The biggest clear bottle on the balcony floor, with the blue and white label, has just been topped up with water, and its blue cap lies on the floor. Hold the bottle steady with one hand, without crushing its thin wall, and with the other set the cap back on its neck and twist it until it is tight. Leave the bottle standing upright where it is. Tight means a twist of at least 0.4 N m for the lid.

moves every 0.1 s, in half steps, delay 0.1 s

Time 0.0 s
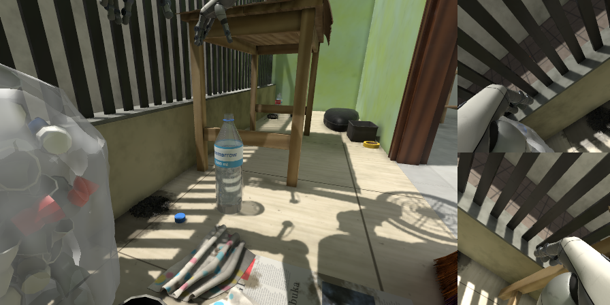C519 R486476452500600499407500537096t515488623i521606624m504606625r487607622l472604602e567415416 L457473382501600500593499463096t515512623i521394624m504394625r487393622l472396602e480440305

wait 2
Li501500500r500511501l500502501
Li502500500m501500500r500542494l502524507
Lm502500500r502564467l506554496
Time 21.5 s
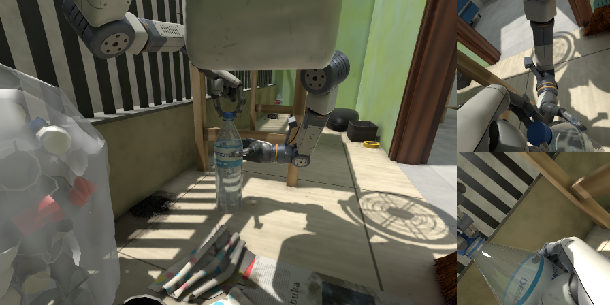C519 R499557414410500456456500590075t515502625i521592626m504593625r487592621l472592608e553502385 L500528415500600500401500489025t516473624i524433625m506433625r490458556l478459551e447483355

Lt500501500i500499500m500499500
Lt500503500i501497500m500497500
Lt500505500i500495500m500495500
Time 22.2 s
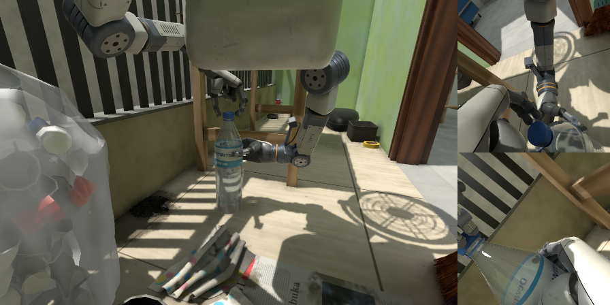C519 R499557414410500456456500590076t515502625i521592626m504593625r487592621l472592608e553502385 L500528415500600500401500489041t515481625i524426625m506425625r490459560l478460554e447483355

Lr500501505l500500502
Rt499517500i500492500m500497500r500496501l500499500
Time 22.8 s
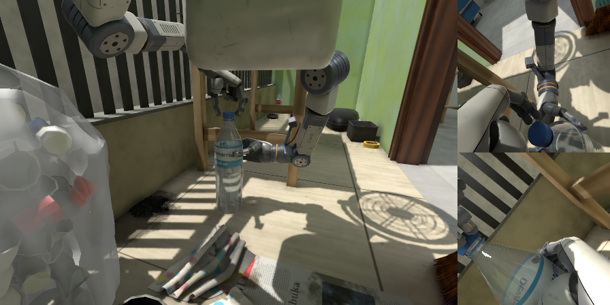C519 R499557414410500456456500590075t515502625i521592625m504593625r487592622l472592608e553502385 L500528415500600500401500486040t515481625i524426625m506425625r490460566l478460558e447483355

L500502500501440502500l500500501
L500502500501420502500
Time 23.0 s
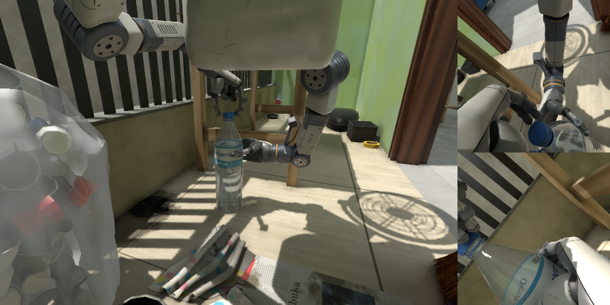C519 R499557414410500456456500590075t515502625i521592625m504593625r487592622l472592608e553502385 L500528415500600500405500469040t515481625i524426625m506425625r490460566l479460559e446484353

Ri500493501r500497500l500500501 L500500500500412500500
L500500500500410500500
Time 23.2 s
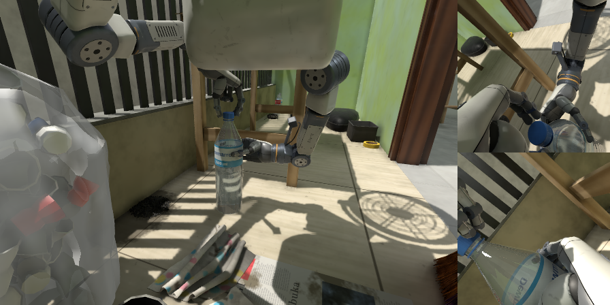C519 R499557414410500456456500590075t515502625i521592625m504593625r487592622l472592608e553502385 L500528415499600500420499441040t515481625i524426625m506425625r490460566l478460559e443486348

L500500500502410499500
L500500500502414499500
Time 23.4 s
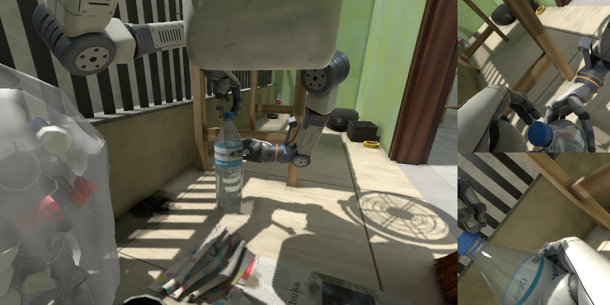C519 R499557414410500456456500590076t515502625i521592626m504593625r487592622l472593608e553502385 L500528415499600500444499417040t515481625i524426625m506425625r490460566l478460559e443490344

L501502502500428500500e550544487
L499500503500450500500e557542490
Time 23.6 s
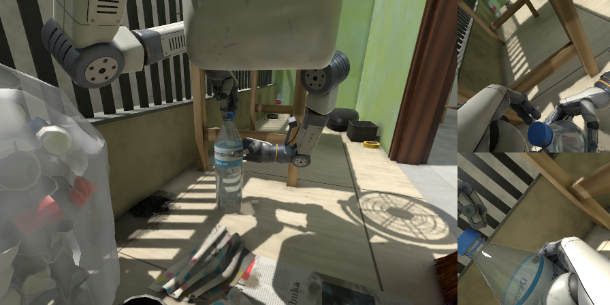C519 R499557414410500456456500590076t515502625i521592626m504593625r487592622l472593608e553502385 L500528415500600500472500404040t515481625i524426625m506425625r490460566l478460559e447495342

L498500501501474502500
hold
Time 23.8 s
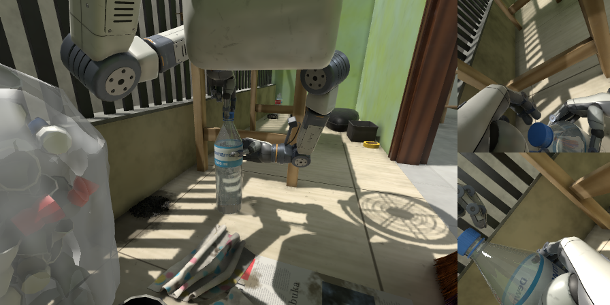C519 R499557414410500456456500590076t515502625i521592626m504593625r487592622l472593608e553502385 L500528415501600500488500401040t515481625i524426625m506425625r490460566l478460559e453499340

L500502500498500501500
hold
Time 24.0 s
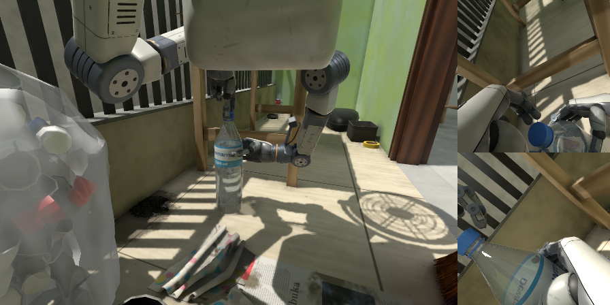C519 R499557414410500456456500590076t515502625i521592626m504593625r487592622l472593608e553502385 L500528415500600501489501401040t515481625i524426625m506425625r490460566l478460559e455500340

L500500500
Lt500494500i500506500m500506500
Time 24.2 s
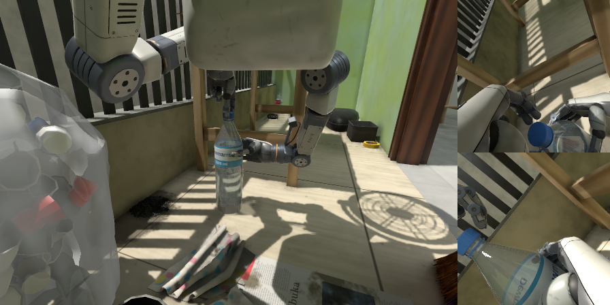C519 R499557414410500456456500590076t515502625i521592626m504593625r487592622l472593608e553502385 L500528415500600500489500401040t515481625i524426625m506425625r490460566l478460559e455500340

L502500499t500488500i500512500m500512500
L502502499t500488500i500512500m500512500
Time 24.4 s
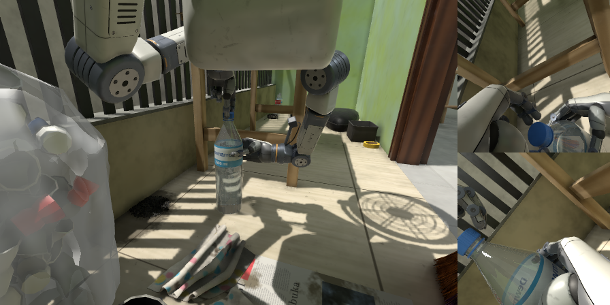C519 R499557414410500456456500590076t515502625i521592626m504593625r487592622l472593608e553502385 L500528415500600500489500401035t515478625i524429625m506428625r490460566l478460559e455500340

Lt500497500i500503500m500502500
L502504499t501491497i499501498m500500498r500500498l501500499
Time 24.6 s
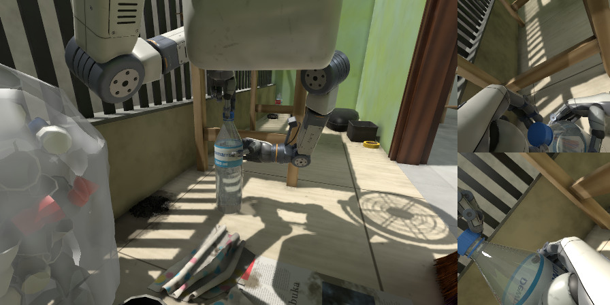C519 R499557414410500456456500590076t515502625i521592626m504593625r487592622l472593608e553502385 L500528415500600500489500401026t515475625i524434626m506434626r490460566l478460559e455500340

Lt502482494i499505497m500504496r500500497l501500498
Lt503477492i499509497m500508496
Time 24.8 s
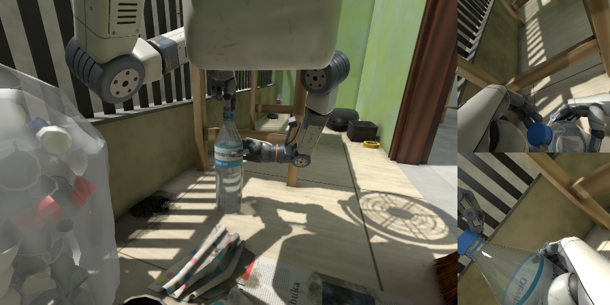C519 R499557414410500456456500590076t515502625i521592626m504593625r487592622l472593608e553502385 L500528415500600500489500401027t515475625i524433626m506433625r490460566l478460559e455500340

Lt503480494r500500497l501500498
L500500500500504500500t503480494i498512497m499510497r500500497l501500498
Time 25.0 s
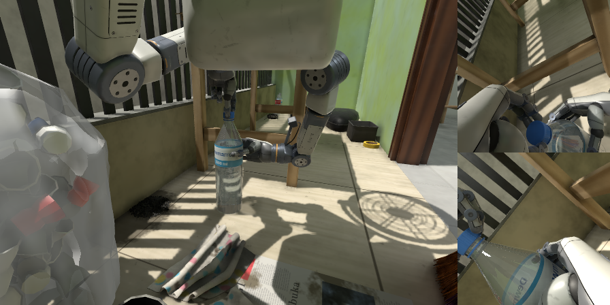C519 R499557415410500456456500590076t515502625i521592626m504593625r487592622l472593608e553502385 L500528415500600500489500401025t515472624i524432625m506433624r490460564l479460557e455500340

L500500500500518500500l501500498
L501500502500536500500r500500497l500500498
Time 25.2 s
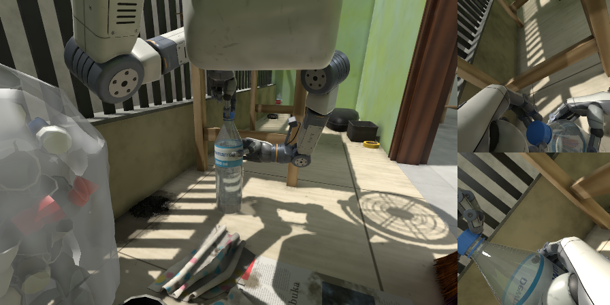C519 R499557414410500456456500590076t515502625i521592626m504593625r487592622l472593608e553502385 L500528415500600500486500401025t515473624i524433625m506433624r490460562l479460556e455500340

L501500502500560500500m500509497l500500498
L500500500499580498500
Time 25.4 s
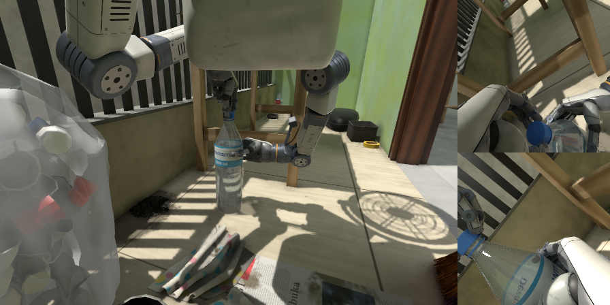C519 R499557415410500456456500590076t515502625i521592626m504593625r487592622l472593608e553502385 L500528415500600500469500405024t516473624i523433625m505434624r490460561l479460555e452498340

L500498500499588498500t501479493r500499497l500499498
L500498500499590498500
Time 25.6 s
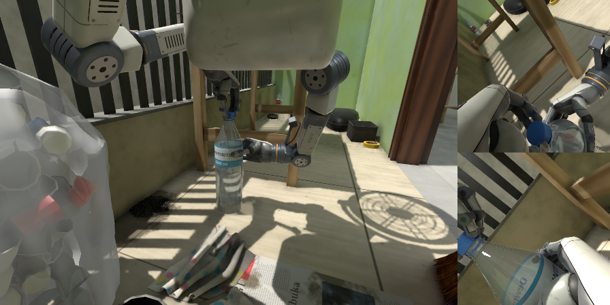C519 R499557414410500456456500590076t515502625i521592626m504593625r487592622l472593608e553502385 L500528415500600500448499415024t516473624i523433625m506434624r490460560l479460554e447494342

L502498499499588498500e499464542
L502498499501586497500t500479493r500499498l500499499
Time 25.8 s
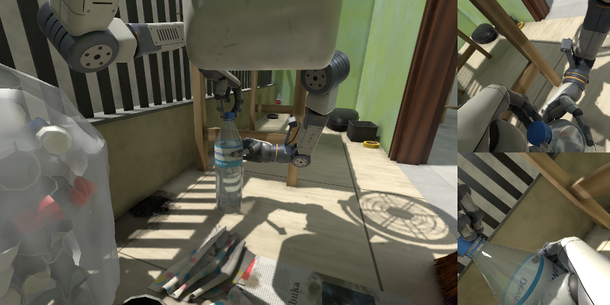C519 R499557414410500456456500590076t515502625i521592626m504593625r487592622l472593608e553502385 L500528415499600499417499444024t516473624i523433625m506434624r490460558l478459552e444489346

L502496499501570497500
L502496499500550500500
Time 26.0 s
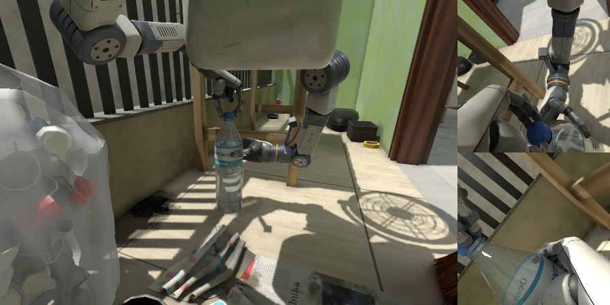C519 R499557414410500456456500590076t515502625i521592626m504593625r487592622l472593608e553502385 L500528415500600500404500471024t516473624i523433625m506434624r490459557l478459552e445486351

L502496499500528500500r500498499l500500499
hold
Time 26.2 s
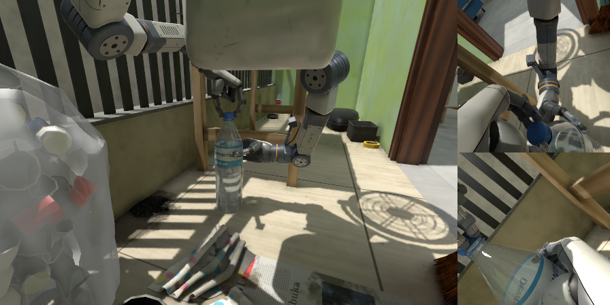C519 R499557414410500456456500590076t515502625i521592626m504593625r487592622l472593608e553502385 L500528415500600500401500484025t516473624i523433625m506434624r490459556l478458552e447484354

hold
Lt500484496i499509498m500506498
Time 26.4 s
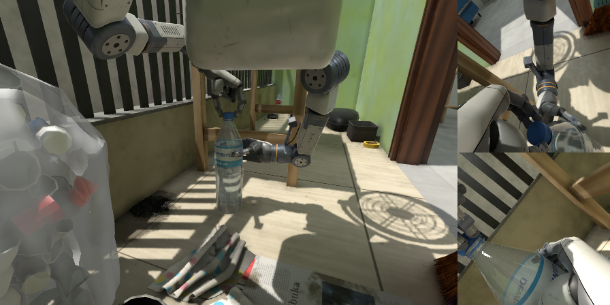C519 R499557414410500456456500590076t515502625i521592626m504593625r487592622l472593608e553502385 L500528415500600500401500489025t515473624i523433625m506434625r490457556l478459551e448483355

Lt500495499i500503500m500502500
Lt500501500i500499500m500499500r500501500
Lt500503500i500497500m500497500
Lt500504500i500495500m500495500
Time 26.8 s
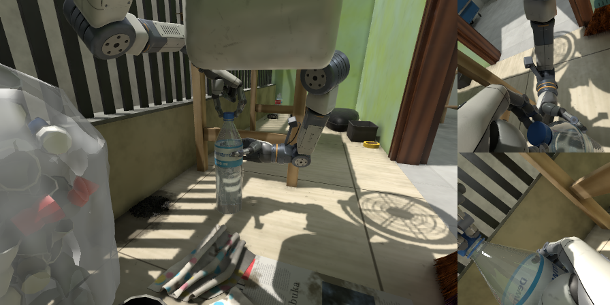C519 R499557414410500456456500590076t515502625i521592626m504593625r487592622l472593608e553502385 L500528415500600500401500488027t515475624i524432626m506433625r490457556l478459551e448483355

L500500500t500506500i500494500m500493500r500501504l501502502
Lm500495500l501502505
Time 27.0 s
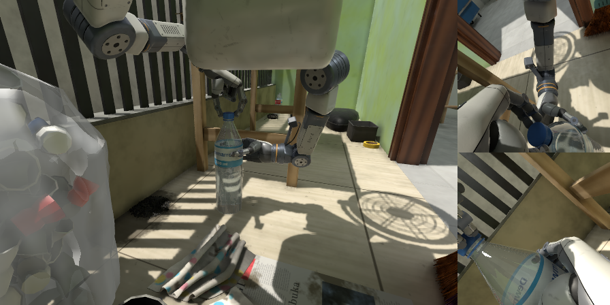C519 R499557414410500456456500590076t515502625i521592626m504593625r487592622l472593608e553502385 L500528415500600500401500488030t515476624i524431625m506432625r490458556l478459551e448483355

Lt500503500r500501507l500501504
Lm501499500l500501503
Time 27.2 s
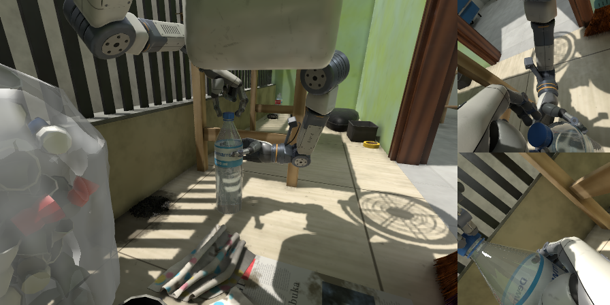C519 R499557414410500456456500590076t515502625i521592626m504593625r487592622l472593608e553502385 L500528415500600500401500489039t515480624i524427625m506426625r490459559l479460553e448483355

Lr500501504l500500504
Lt500499500
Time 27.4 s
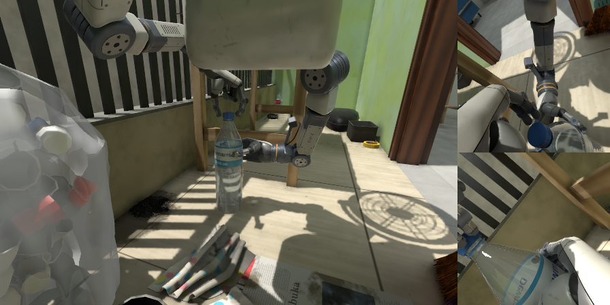C519 R499557414410500456456500590076t515502625i521592626m504593625r487592622l472593608e553502385 L500528415500600500401500489040t515481624i524426625m506426625r490459562l478460555e448483355

L500498500r500500502l501500503
L500498500500498500500r500500502
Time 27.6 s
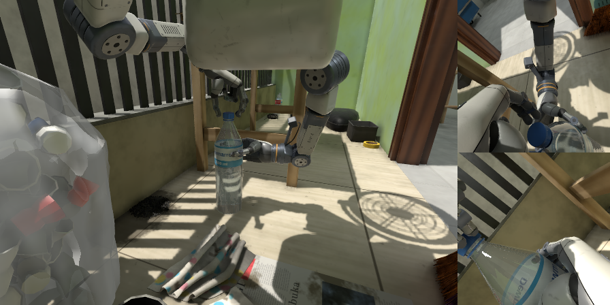C519 R499557414410500456456500590076t515502625i521592626m504593625r487592622l472593608e553502385 L500528415500600500401500489041t515481624i524426625m506426625r490460564l478461557e448483355

L500498500500482500500
L500500500500462500500l500500501
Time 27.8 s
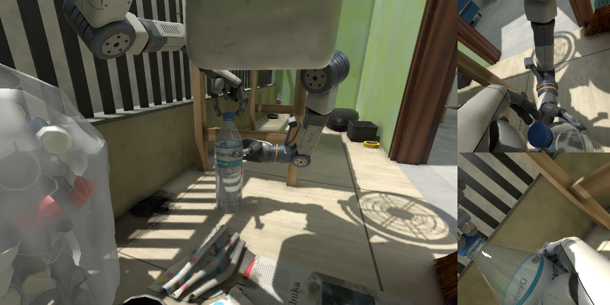C519 R499557414410500456456500590076t515502625i521592626m504593625r487592622l472593608e553502385 L500528415500600500401500488040t515480624i524426625m507426625r490460565l479461559e448483355

L498502501501440502500
L498502501501420502500
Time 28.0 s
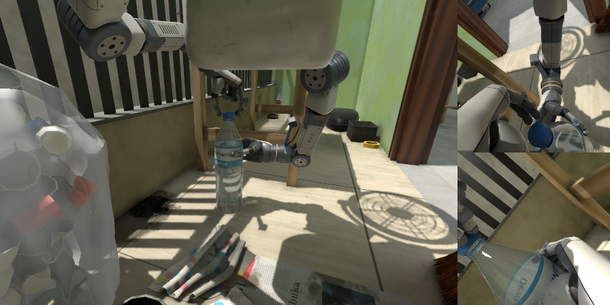C519 R499557414410500456456500590076t515502625i521592626m504593625r487592622l472593608e553502385 L500528415500600500403500475040t515480624i524426625m507426625r490460566l479461559e446485353

L500500500500412500500
L502500499502412499500
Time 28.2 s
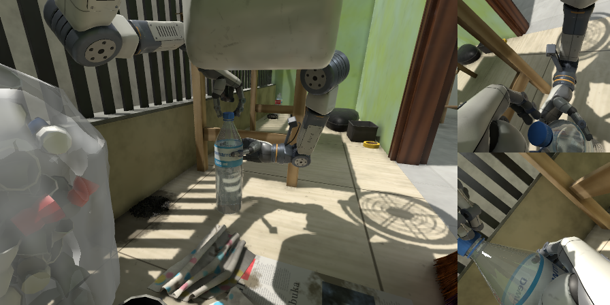C519 R499557414410500456456500590076t515502625i521592626m504593625r487592622l472593608e553502385 L500528415499600500415499447040t515480624i524426625m507426625r490460566l479461560e444487348

L500500500500410500500e529544470
L500500500500414500500
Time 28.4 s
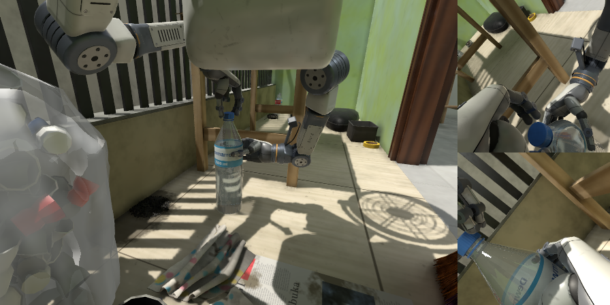C519 R499557414410500456456500590076t515502625i521592626m504593625r487592622l472593608e553502385 L500528415500600500437500422040t515480624i524426625m507426625r490460566l479461560e444491343

L499500503500430500500
L499500503501450502500e541530495
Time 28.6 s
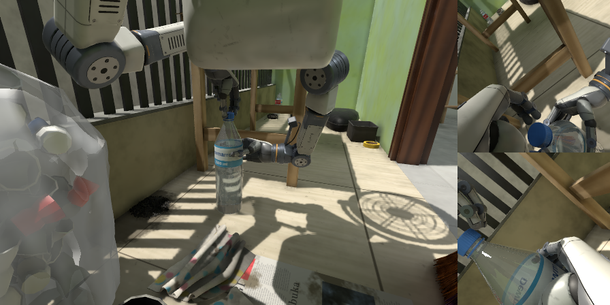C519 R499557414410500456456500590076t515502625i521592626m504593625r487592622l472593608e553502385 L500528415500600500466500406040t515480624i524426625m507426625r490460566l479461560e449496341

L500502500501474502500
L500500500500492500500
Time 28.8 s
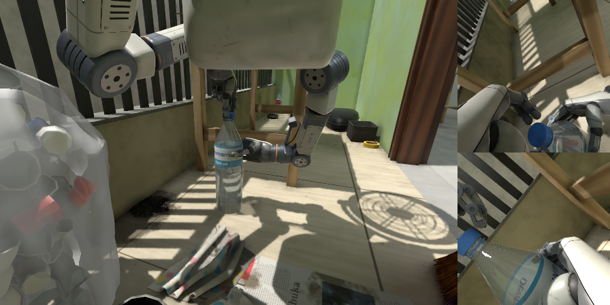C519 R499557414410500456456500590076t515502625i521592626m504593625r487592622l472593608e553502385 L500528415500600500485500401040t515480624i524426625m507426625r490460566l479461560e453499340

hold
Rt501517500i500492500r501497500
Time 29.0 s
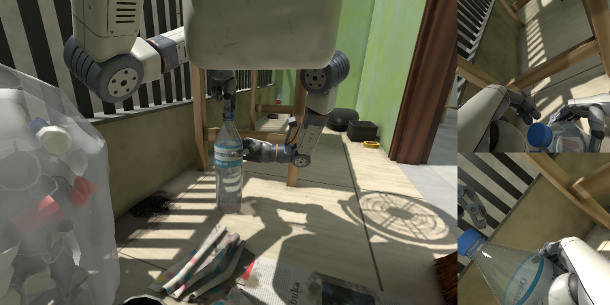C519 R499557414410500456456500590076t515502625i521592626m504593625r487592622l472593608e553502385 L500528415500600500489501401040t515480624i524426625m507426625r490460566l479461560e454500340

Lt500494500i500506500m500505500
L502502499t500488500i500512500m500511500
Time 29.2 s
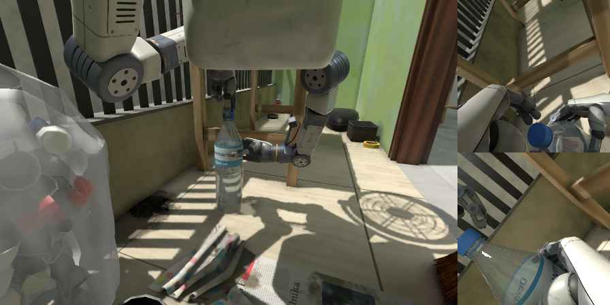C519 R499557414410500456456500590076t515502625i521592626m504593625r487592622l472593608e553502385 L500528415500600500489500401040t515480624i524426625m507426625r490460566l479461560e454500340

L502504499t500488500i500512500m500511500
Lt500500499i500505500m500508500
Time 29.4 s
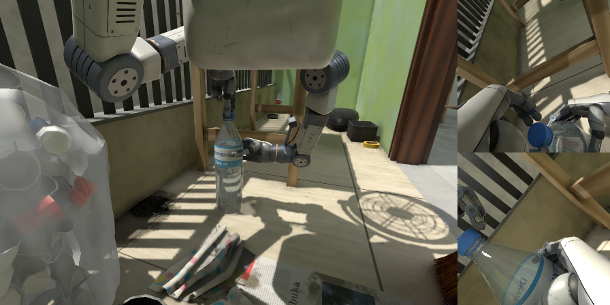C519 R499557414410500456456500590076t515502625i521592625m504593625r488592622l472593608e553502385 L500528415500600500489500401035t515478624i524429625m507428625r490460566l479461560e454500340

L500504500t501488496i499503498m499503498r500500499l500500499
Lt503474490i498509496m499508495r500500497l500500497
